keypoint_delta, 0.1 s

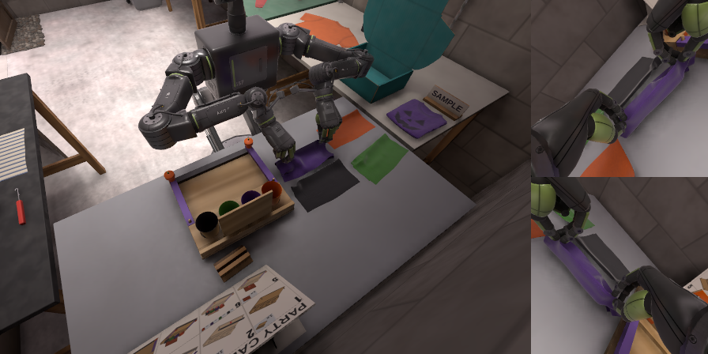R 74 655 526, 6 99 -10, 74 -11 -67, 0, tips 16 43 122, 24 58 125, 6 56 125, -10 43 56, -22 42 51. L 221 657 619, 6 99 -9, -27 11 96, 0, tips 16 -44 122, 23 -57 125, 6 -55 124, -10 -43 56, -22 -42 51. Base. Camera 725, 1 83 56, 100 -1 0

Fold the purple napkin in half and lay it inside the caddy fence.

R493512512496501502503500496t500506498i499494498m500496498r500500500l501499501 L493512511501501500501501500t501494498i499506498m500503499r500500500l501500500
